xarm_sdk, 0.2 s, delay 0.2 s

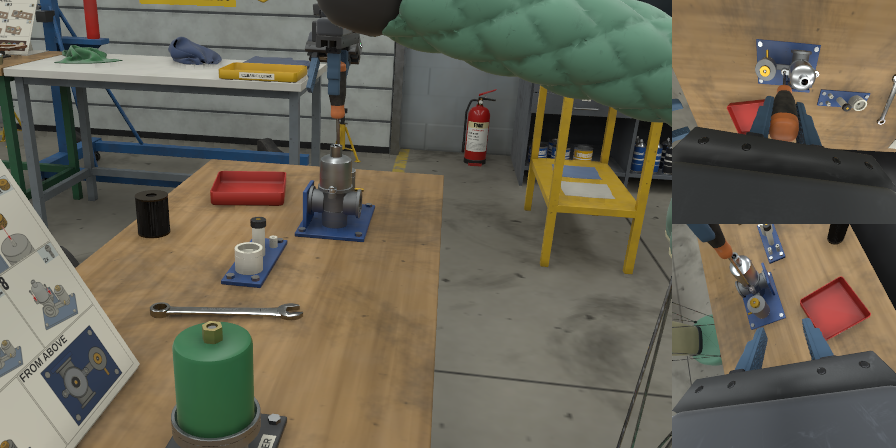R 836 -247 226, -1 66 -75, 100 1 0, 50. L 757 -78 259, 0 0 -100, 1 100 0, 29. Camera 399 1098 467, 27 -89 -36, -95 -30 2
right.set_servo_cartesian([836.1, -247.4, 226.3, -179.8, -41.4, 90.3])
right.set_gripper_position(388)
left.set_servo_cartesian([756.6, -77.6, 258.6, 180.0, 0.1, 179.4])
left.set_gripper_position(223)

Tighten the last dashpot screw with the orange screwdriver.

right.set_servo_cartesian([836.4, -247.2, 226.0, -179.8, -41.4, 90.3])
left.set_servo_cartesian([754.0, -71.3, 258.6, 179.9, 0.1, 230.9])
left.set_gripper_position(0)
